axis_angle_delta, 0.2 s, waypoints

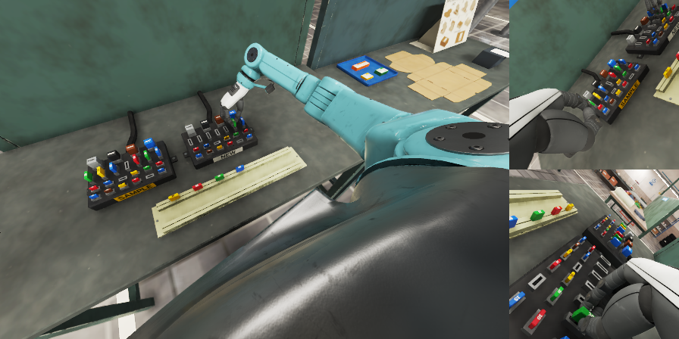R 571 -289 76, 2 4 -100, 16 99 4, 3, tips 15 38 124, 24 56 126, 6 56 125. L 365 303 238, 0 0 -100, -91 42 0, 0, tips 33 -78 95, 29 -110 121, 6 -40 64. Base. Camera 110 -42 528, 43 -33 -84, -61 -80 0

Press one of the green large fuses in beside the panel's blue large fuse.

right position: -0.1 -0.1 -1.0; rotation: 0.41 0.85 0.33 1.0; gripper: 0.0; thumb: 0.4 2.7 -1.2; index: -0.2 -1.4 -0.6; middle: -0.1 -1.4 -0.8
left position: 0.0 0.0 0.0; rotation: 0.02 0.16 -0.99 0.6; thumb: 0.0 0.0 0.0; index: 0.0 0.1 0.0; middle: 0.0 0.0 0.0
base: 0.0 0.0 0.0
